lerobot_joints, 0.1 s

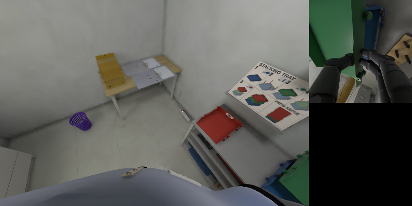R joints -1 80 -102 20 80 67 -53, 178 -1079 188, 19 41 -89, -77 -49 -40, 0, tips 0 -15 177, 15 7 176, -15 6 176. Torso joints 927. Base. Camera 127 -3 977, 62 10 -77, 15 -99 -1
{"j1.pos": -0.6, "j2.pos": 79.8, "j3.pos": -101.8, "j4.pos": 19.8, "j5.pos": 79.7, "j6.pos": 66.5, "j7.pos": -52.6, "grip.pos": 0, "thumb_x.pos": 0.0, "thumb_y.pos": -14.6, "thumb_z.pos": 177.3, "index_x.pos": 15.2, "index_y.pos": 6.8, "index_z.pos": 175.9, "middle_x.pos": -15.2, "middle_y.pos": 5.6, "middle_z.pos": 175.6, "t1.pos": 926.9, "forward.pos": 0.0, "left.pos": 0.0, "turn_left.pos": 0.0}

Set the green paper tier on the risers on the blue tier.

{"j1.pos": -6.3, "j2.pos": 81.6, "j3.pos": -91.0, "j4.pos": 25.2, "j5.pos": 68.5, "j6.pos": 69.8, "j7.pos": -64.3, "grip.pos": 0, "thumb_x.pos": 0.0, "thumb_y.pos": 8.8, "thumb_z.pos": 166.0, "index_x.pos": 15.2, "index_y.pos": -8.5, "index_z.pos": 169.1, "middle_x.pos": -15.2, "middle_y.pos": -8.5, "middle_z.pos": 168.6, "t1.pos": 927.1, "forward.pos": 0.0, "left.pos": 0.0, "turn_left.pos": 0.0}
